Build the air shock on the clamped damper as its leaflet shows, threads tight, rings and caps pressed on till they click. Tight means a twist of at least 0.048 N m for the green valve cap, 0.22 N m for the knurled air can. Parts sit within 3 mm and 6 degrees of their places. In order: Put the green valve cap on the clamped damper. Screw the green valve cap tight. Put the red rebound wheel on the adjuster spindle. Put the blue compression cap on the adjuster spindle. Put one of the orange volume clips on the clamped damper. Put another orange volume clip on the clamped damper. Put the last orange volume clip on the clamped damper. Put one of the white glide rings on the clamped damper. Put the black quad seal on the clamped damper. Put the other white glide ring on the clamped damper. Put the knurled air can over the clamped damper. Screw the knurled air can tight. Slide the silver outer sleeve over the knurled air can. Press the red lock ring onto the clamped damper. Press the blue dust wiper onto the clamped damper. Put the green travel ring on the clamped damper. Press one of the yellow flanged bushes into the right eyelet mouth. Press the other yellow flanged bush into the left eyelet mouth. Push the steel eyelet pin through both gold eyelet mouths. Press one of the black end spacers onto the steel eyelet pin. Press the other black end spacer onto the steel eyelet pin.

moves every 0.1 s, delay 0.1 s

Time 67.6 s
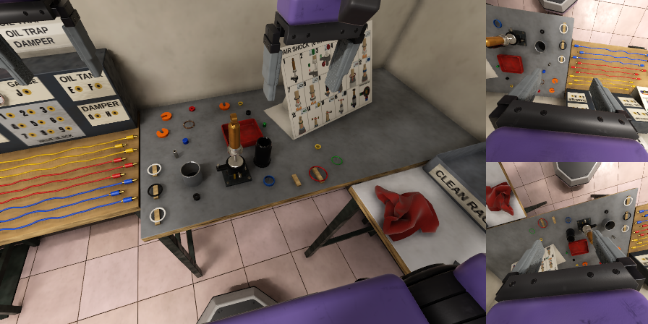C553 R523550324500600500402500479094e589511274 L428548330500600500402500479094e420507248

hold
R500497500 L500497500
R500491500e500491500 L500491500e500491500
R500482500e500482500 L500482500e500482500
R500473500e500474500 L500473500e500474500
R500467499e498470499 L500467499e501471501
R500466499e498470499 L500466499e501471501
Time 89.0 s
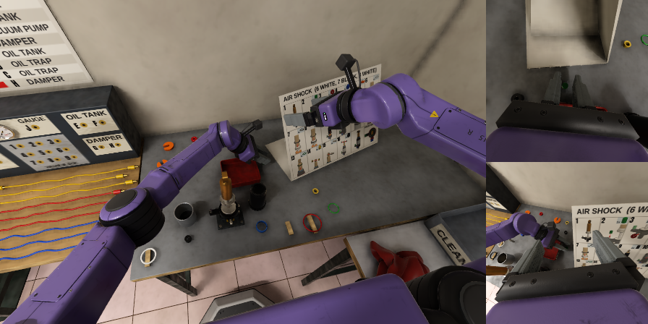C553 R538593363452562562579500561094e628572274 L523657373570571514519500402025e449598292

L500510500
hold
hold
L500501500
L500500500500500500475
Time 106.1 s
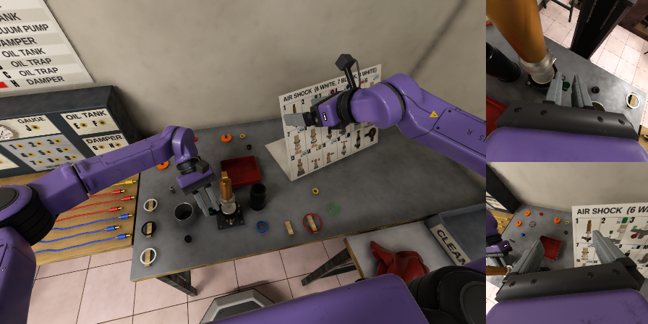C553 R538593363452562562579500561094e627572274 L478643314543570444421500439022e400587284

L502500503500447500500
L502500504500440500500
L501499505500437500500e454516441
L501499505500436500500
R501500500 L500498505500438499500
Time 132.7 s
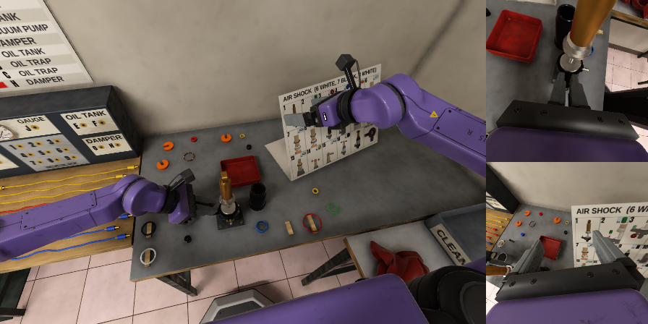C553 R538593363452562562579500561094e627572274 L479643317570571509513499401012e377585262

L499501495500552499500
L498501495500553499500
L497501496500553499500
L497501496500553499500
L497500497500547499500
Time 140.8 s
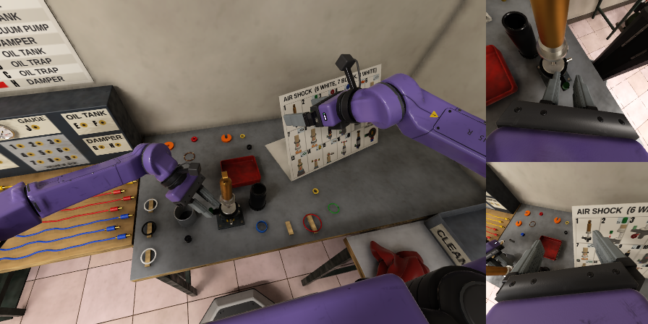C553 R538593363452562562579500561094e628572275 L479643316564571469457499410022e387583275

L500500500500494500500
L500500501500484500500
L500500502500471500500
L500501503501458500500
L499501503501450500500
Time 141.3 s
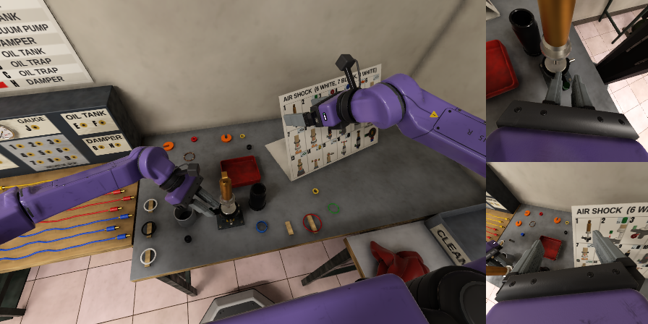C553 R538593363452562562579500561094e627572274 L479643316568571482475499403022e382584268

L500499503501452499500
L500497503500458498500
L501496502500472498500
L501497501500485498478
L501499500500494499500
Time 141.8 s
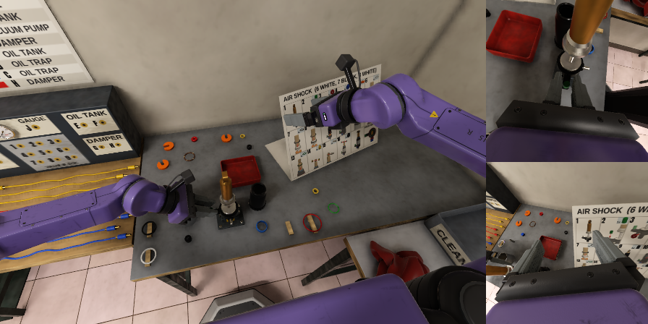C553 R538593363452562562579500561094e628572275 L479643317567571523532500405015e375581260

hold
hold
hold
hold
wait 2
L500500500500502500500
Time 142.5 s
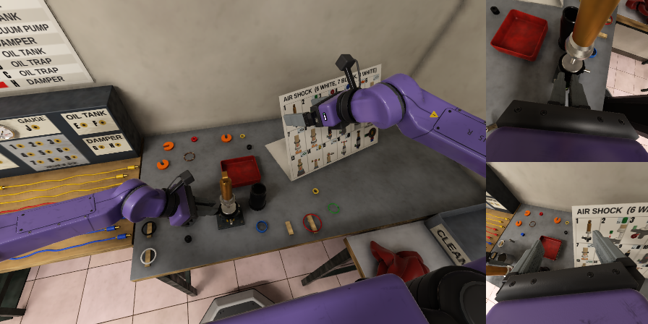C553 R538593363452562562579500561094e628572274 L479643317567570524533500406012e375581259

L500500499500505500500
L500500499500509500500
L500500499500512500500
L500500500500499500500
hold
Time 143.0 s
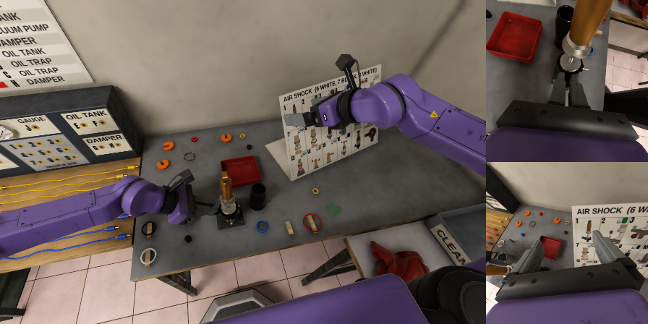C553 R538593363452562562579500561094e628572274 L479643317569570517525500403012e376581260

hold
hold
hold
L500500500500500500514
L500500500500500500509
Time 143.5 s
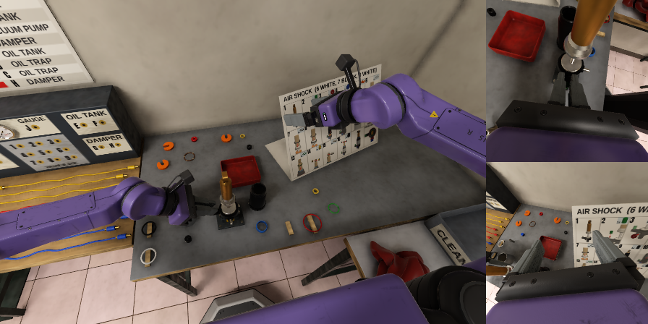C553 R538593363452562562579500561094e628572274 L479643317568570521530500405025e376580260

hold
hold
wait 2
L497497499
L494493498
L488489502500498500500
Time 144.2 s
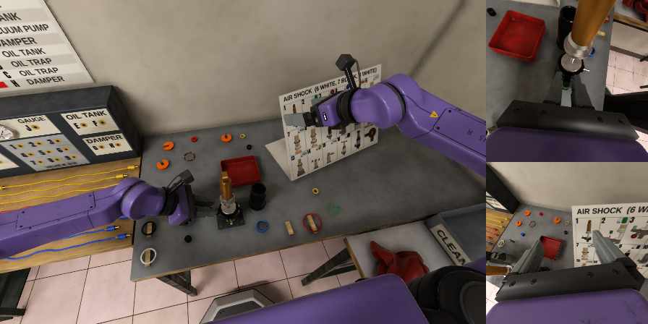C553 R538593363452562562579500561094e628572274 L478642317568570521530500405021e375580259

L483488509500495501500
L480491524499489502500
L480497539499484503500
L481503553499479503500
L482508562500476503527e512503521
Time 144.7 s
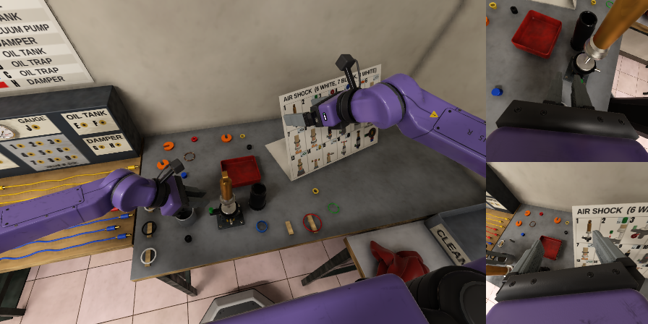C553 R538593363452562562579500561094e628572275 L471640330561573532547500412022e375577259

L482510566500474502500
L482510568501473502500
L481510568502473501500
L481510569502473501500
L481510569503473500500
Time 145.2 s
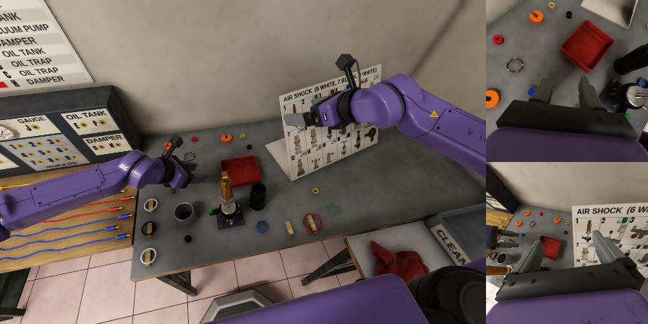C553 R538593363452562562579500561094e628572275 L464644354546573550573502431048e382580270

L482510568504473499500
L481510568505473498500
L481509567506473498500
L481509567506473497500e536523525
L482509567507474497500
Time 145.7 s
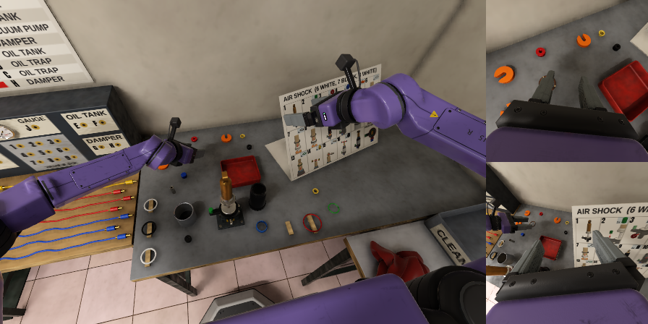C553 R538593363452562562579500561094e628572275 L457648381526569567592502462048e394586280

L482509564507475497500
L484508558507477497500
L487506545506482497500
L491504531505487498500
L494503517504492499500
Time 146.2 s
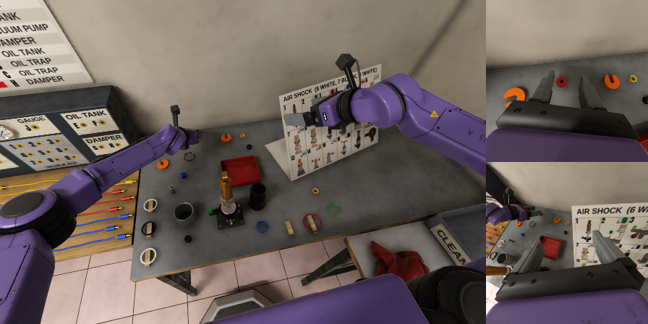C553 R538593363452562562579500561094e627572274 L451651403508563577599500490048e410593288

L497501508
hold
hold
hold
hold
hold
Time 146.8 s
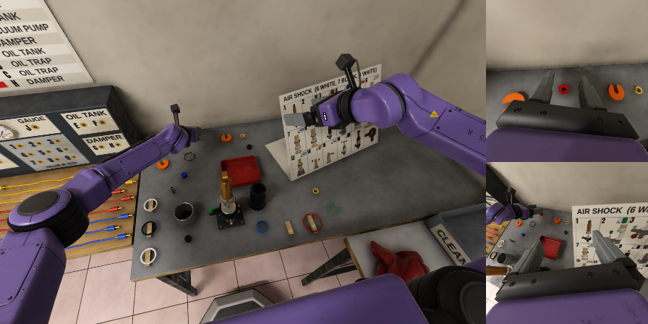C553 R538593363452562562579500561094e628572274 L450651405505561579600500494048e413594289

L500500500
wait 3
L500503500500500500488
L500506500
L500512500
L500516500
L500519500
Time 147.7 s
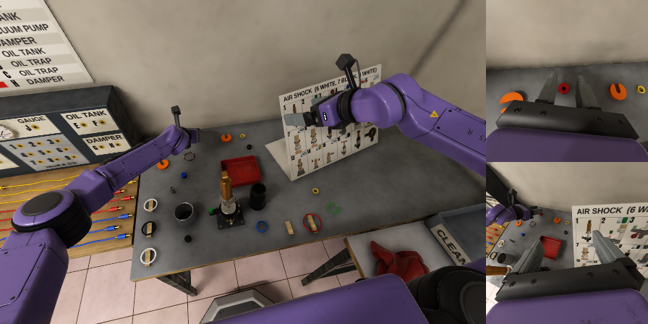C553 R538593363452562562579500561094e628572274 L450655405505561579600500493036e414595289

L500518500
L500515500
L501509500
L500505500
hold
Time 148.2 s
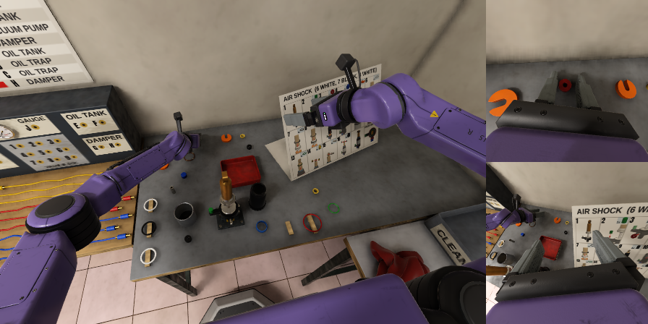C553 R538593363452562562579500561094e628572274 L451660405505561579600500494036e417598289

hold
L500500500500500500481
hold
hold
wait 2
L500500500500500500490
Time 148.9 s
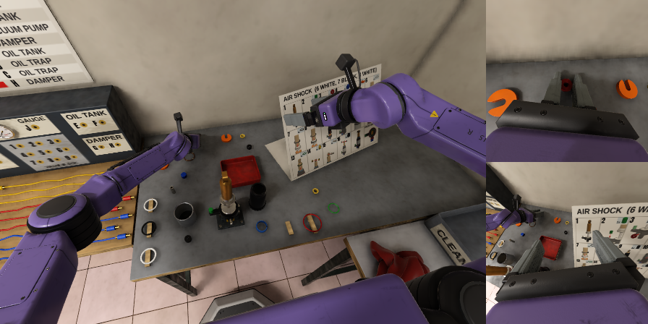C553 R538593363452562562579500561094e628572274 L450660406505561579600500494024e417598289

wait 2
L500497499
L500492499
L500485500
L500478500
L500474500
L500472500
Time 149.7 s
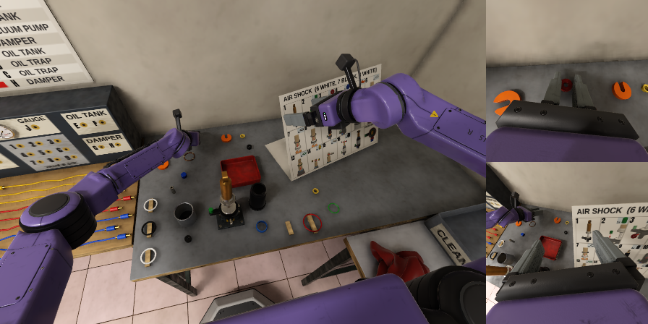C553 R538593363452562562579500561094e628572274 L451653405505561579600500494024e414595289

L499477500
L500483500
L500491500
hold
hold
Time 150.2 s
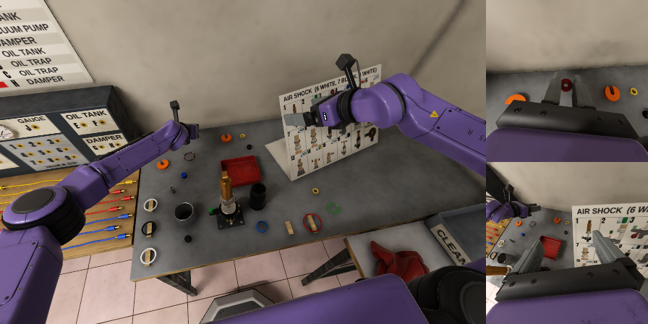C553 R538593363452562562579500561094e628572274 L450647405505561579600500494024e412591289

hold
B499500500
B490500500
B475500500
L501497497 B461500500
B455500500
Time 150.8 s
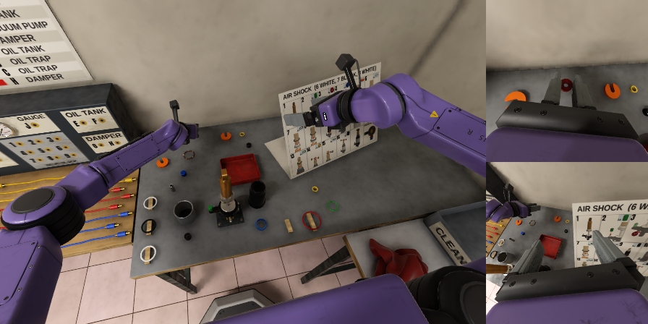C553 R538593362452562562579501561094e628572273 L451648405505562578600500494024e412591288

B459500500
B472500500
hold
hold
hold
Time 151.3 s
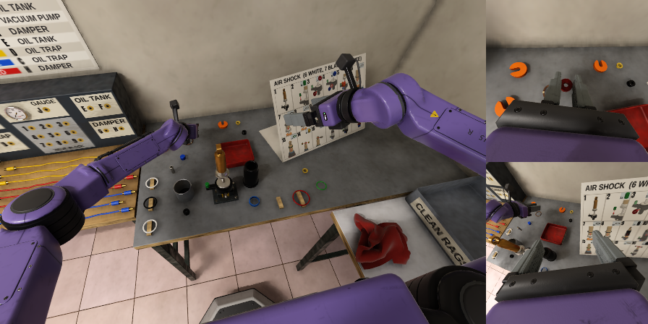C553 R538593363452562562579500561094e628572275 L450647405505561579600500494024e412591289

hold
hold
hold
hold
hold
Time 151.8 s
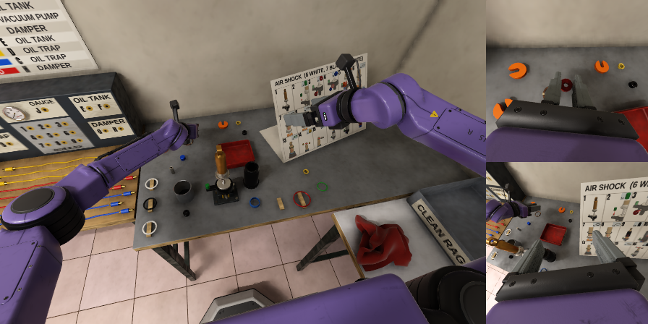C552 R538592363452561563579500561094e627572275 L451647406505561579600500494024e412591290

L502498494501503502500
L505494485502508505500
L509488470505515511500
L513485458507522516500
L516481446510528520500
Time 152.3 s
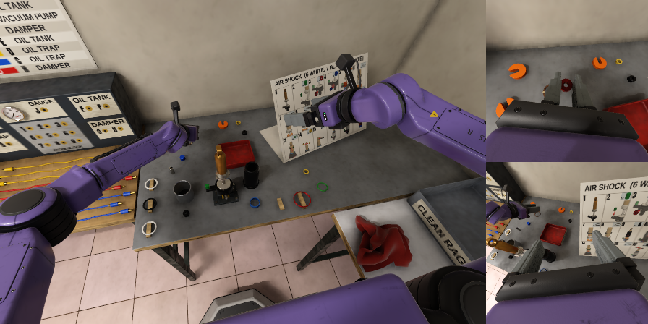C553 R538593363452562562579500561094e627572275 L453644398509559580598510481024e404589286

L519479439511531523500
L520477434513532525500
L521476433515532526500
L521476433517532526500
L522476433518531526500e468487467
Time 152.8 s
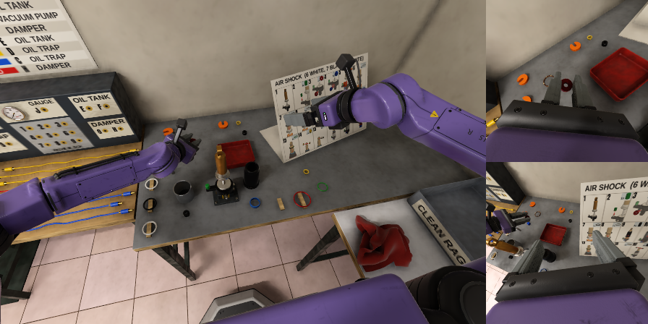C553 R538593363452562562579500561094e628572275 L459636376524550583576543452024e386581274

L522477433520530526500
L522480433521529526500
L521488435523528526500
L521499437524527525500
L521514441525526525500
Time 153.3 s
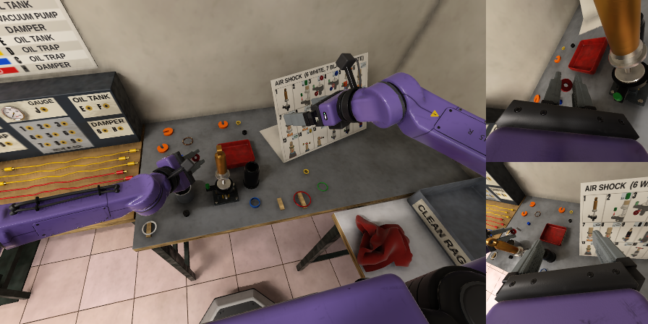C553 R538592363452562562579500561094e628572275 L467628349542539582532578447024e377579262

L521527443526525525500
L521536445528523525500
L521539448528521523500
L521536457525518520500
L520531467521515516500e506528495
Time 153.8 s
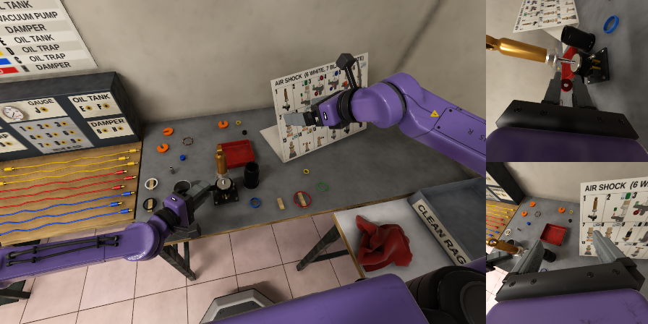C553 R538592363452562562579500561094e628572275 L476641325558525578485597480024e375590255

L516521482514510510500
L512513492508506506500
L507506499
hold
hold
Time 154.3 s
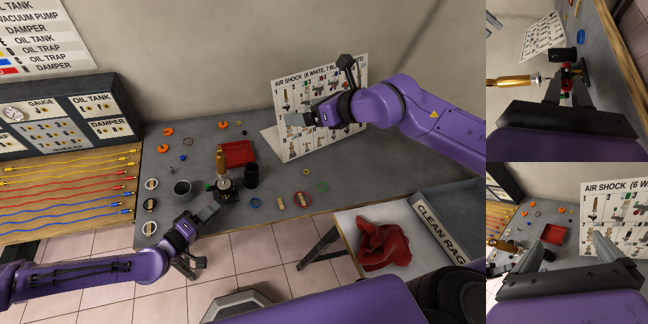C553 R538593363452562562579500561094e628572274 L481647321563520575475597495024e377596256

hold
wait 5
L503500500
L506501500
L511502501
L516504503
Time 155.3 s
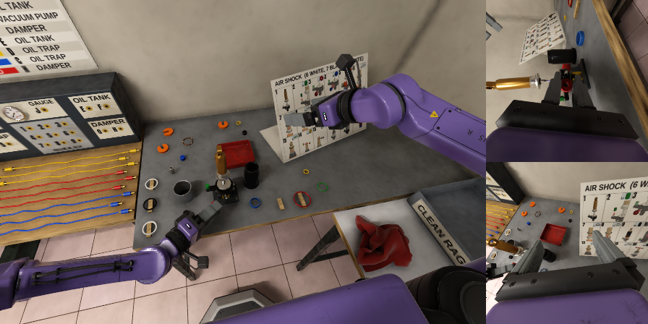C553 R538593363452562562579500561094e628572275 L483648321563520575475597495024e378596257

L519504504
L520504506
L517503506
L512502506
L507501505
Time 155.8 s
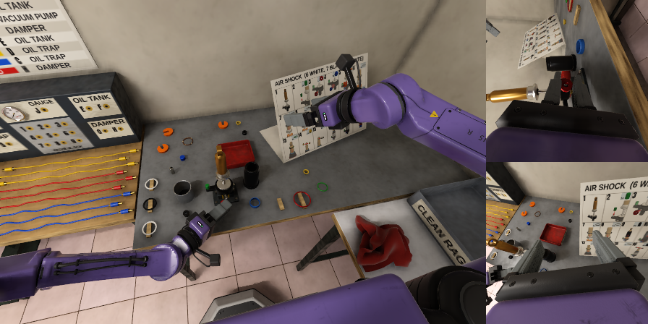C553 R538593363452562562579500561094e628572274 L490649323563520575475597495024e383599263

L503501504
hold
hold
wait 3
L500500501
L499500502
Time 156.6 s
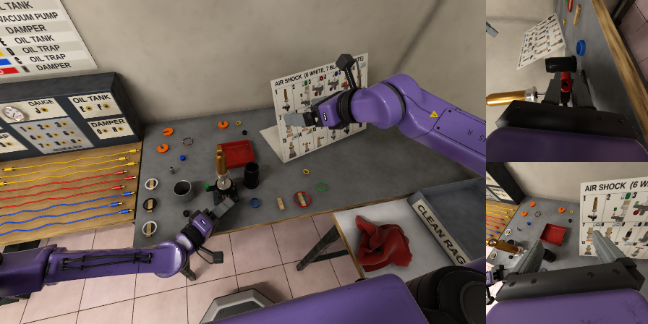C553 R538593363452562562579500561094e628572274 L490649324563521575475597495024e384599264

L499500504
L499499505
L499499506
L499500506
L498500507
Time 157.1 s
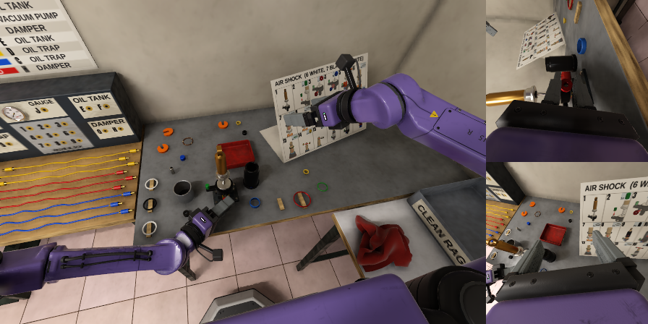C553 R538593363452562562579500561094e628572275 L490649326563521575474597495024e384599265

L498500508
L499500508
L499500507
L499499506
L499499505
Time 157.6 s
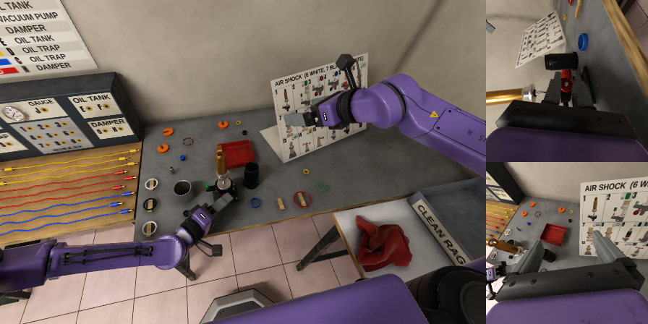C553 R538593363452562562579500561094e628572275 L490650329563521575475597495024e384598266

hold
L499499504
hold
hold
L500500501500500500500
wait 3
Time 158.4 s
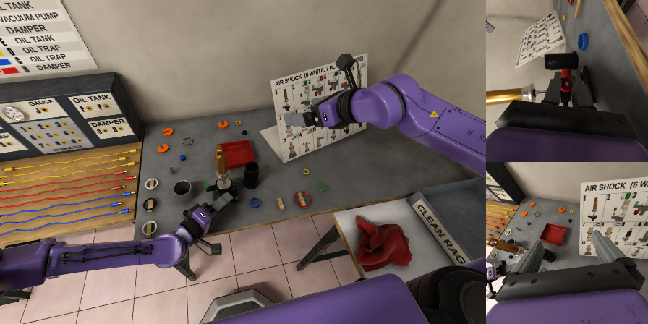C553 R538593363452562562579500561094e628572275 L489650329563521575475597495024e384598266

hold
hold
L500499501500499500515
L500499501500499500509
hold
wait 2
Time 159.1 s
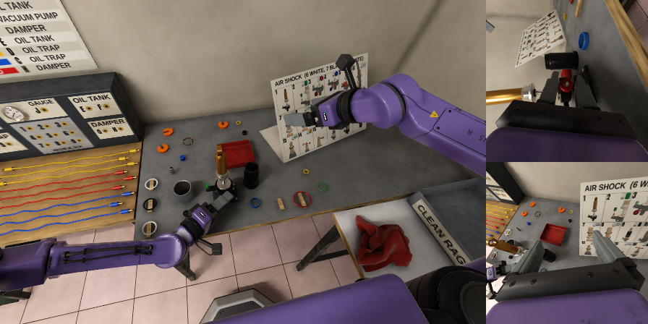C553 R538593363452562562579500561094e628572274 L489649329562521575475597494033e384598266

hold
L500500495
L499499491
L494496484498498498500
L486492482495496496500
L473485485489491491500
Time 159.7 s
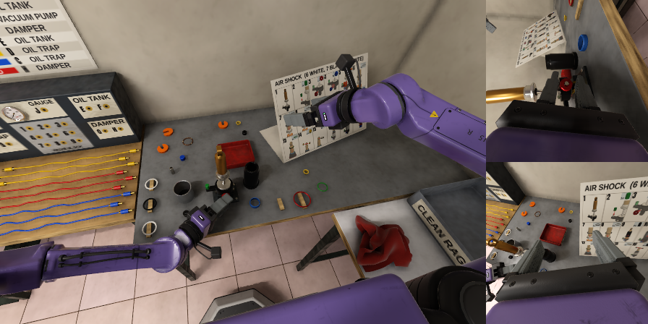C553 R538593363452562562579500561094e628572274 L488648325562521576476597492033e382598263

L461478493483487487500
L449471502479482483500
L442468508476479480509
L439466511476477479500
L439467513477476478500
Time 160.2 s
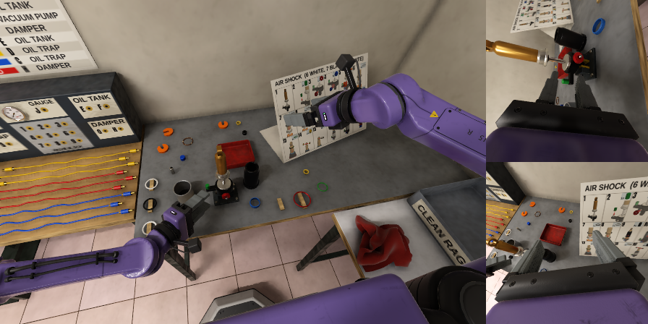C553 R538593363452562562579500561094e628572274 L468638325549531581503593463042e372586249

L441471519478475477500
L444477527479474477500
L447485539481473476500
L451492548482472476500e501490507
L453497555483471476500e504494518
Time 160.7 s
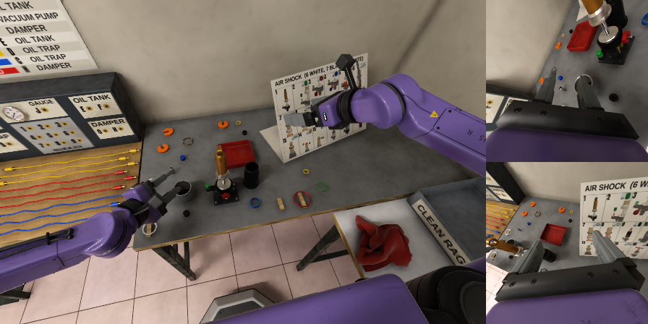C553 R538593363452562562579500561094e628572275 L444629339529544585551568447042e368577241

L455500557484470476500e507498525
L457502557486470477500e510498531
L462505555488469477500
L475511552490469478500
L491519548491468478500
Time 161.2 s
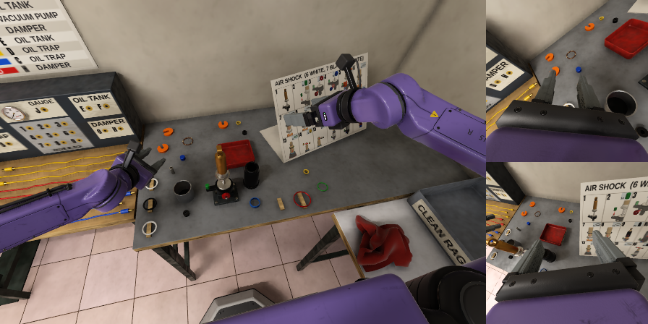C553 R538592363452562562579500561094e628572275 L430631360511553584584540464042e372576253

L510530544493467478500
L524537540494466478500
L532541536496467479500
L533539531497470481500
L528532524498476485500
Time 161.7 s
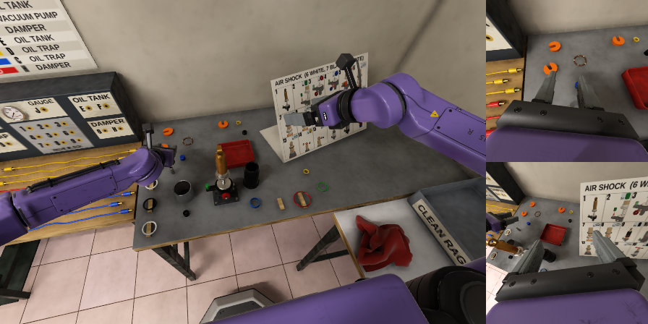C553 R538592363452562562579500561094e628572274 L437644376491560579599509504042e387586274

L521522517499483490500
L512513509500490494500
hold
hold
hold
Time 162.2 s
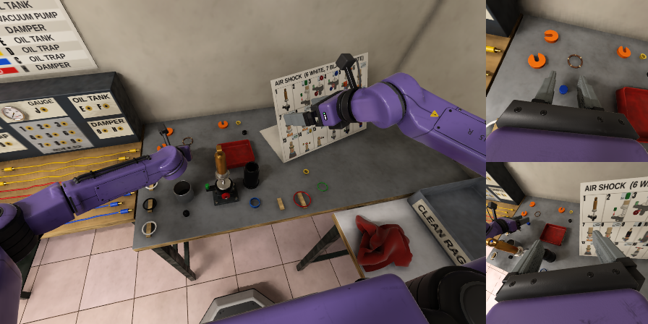C553 R538592363452562562579500561094e628572275 L442650380485562577598500519042e395590280

hold
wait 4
L500503500500500501488
L500506500
L500512499
L500517499
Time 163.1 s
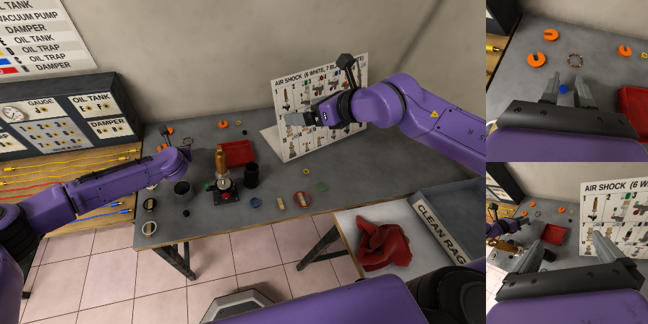C553 R538592363452562562579500561094e628572275 L442652380484562577598501519030e396591280

L500519499
L500519499
L500515499
L500510500
L500505500
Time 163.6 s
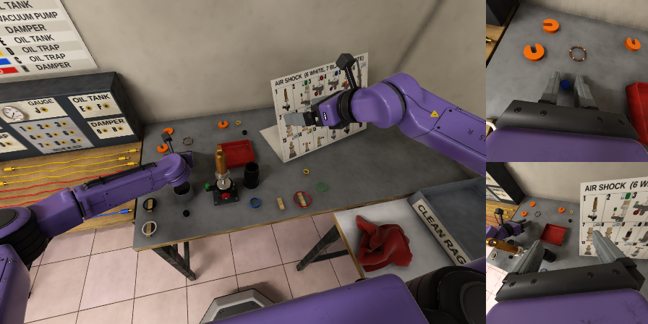C553 R538592363452562562579500561094e628572274 L442659380484562577598501519030e398594280

hold
hold
L500500500501500500470
hold
hold
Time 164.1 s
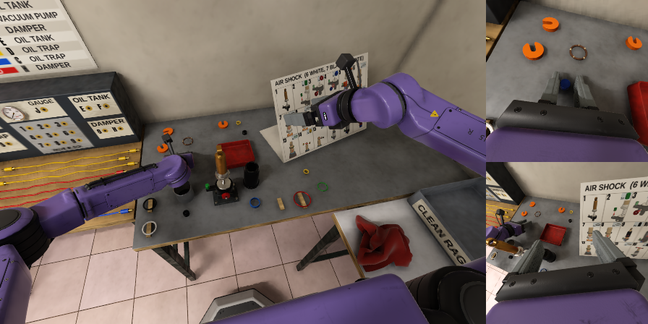C553 R538592363452562562579500561094e628572274 L443659380484561577598500519019e398595280

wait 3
L499495500
L500490499499500501500
L501481495498503504500
L503475489497508509500e490483498
L505471480495515517500e487476497
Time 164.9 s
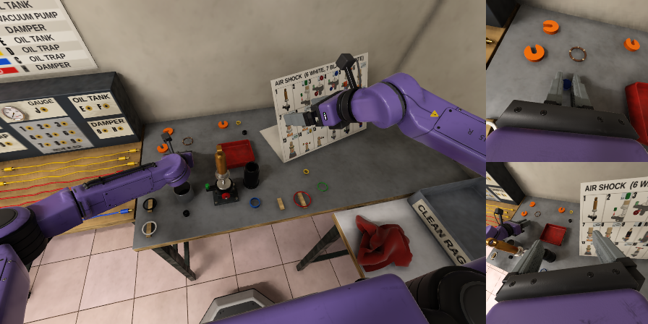C553 R538592363452562562579500561094e628572274 L443654379484562577599504517019e396592280

L508471471492521525500e486468497
L511472463490527532500e486461497
L512474458489531536500e490459498
L512476456488533538500
L512476455488534539500
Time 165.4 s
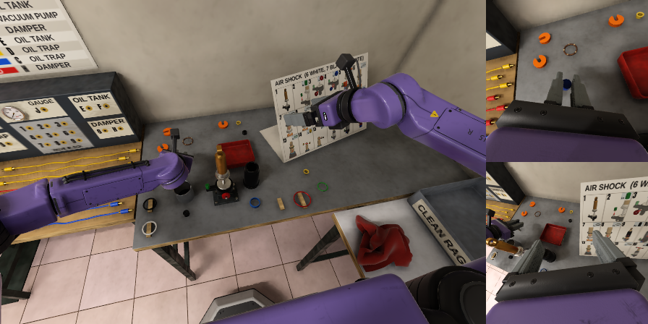C553 R538593363452562562579500561094e628572274 L447644365486564575587544479019e391578279

L512477454487535538500
L512477454488535538500
L512477455488536538500
L513477455488536538500
L516480457488536537500
